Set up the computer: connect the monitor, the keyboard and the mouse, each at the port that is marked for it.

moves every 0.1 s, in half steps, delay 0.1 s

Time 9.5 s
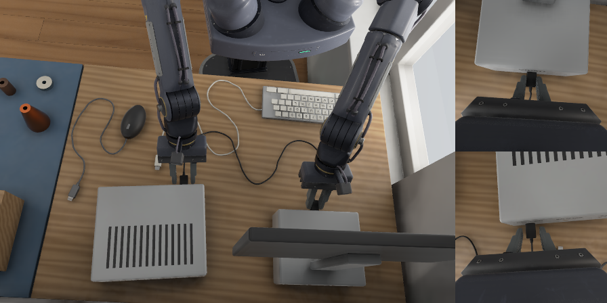C568 R489713311501589453400500497035e475610400 L572714295498588453400500504020e602625387

R457456559498516499500
R433490571500516500500 L501496503
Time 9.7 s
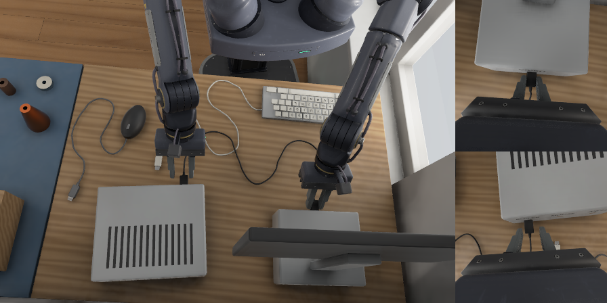C568 R486706316499588453400500501035e475605407 L572714295498588453400500504031e602625387

R433526565500512500500
R448548550500506500500
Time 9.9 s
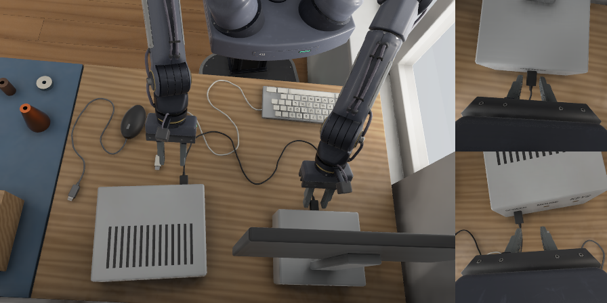C568 R478707324496588453400500507040e474604411 L572713295498588453400500504035e602625387

R468550533
R485534517
